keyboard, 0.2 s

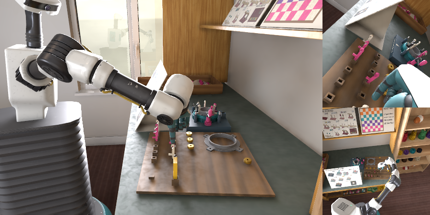R 35 369 712, -1 100 0, 8 0 100, 8, tips 15 30 124, 16 63 125, 6 44 75, -10 40 66, -21 39 60. Base. Camera 477, -1 34 94, 100 2 0

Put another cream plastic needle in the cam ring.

> d1 f16 x1
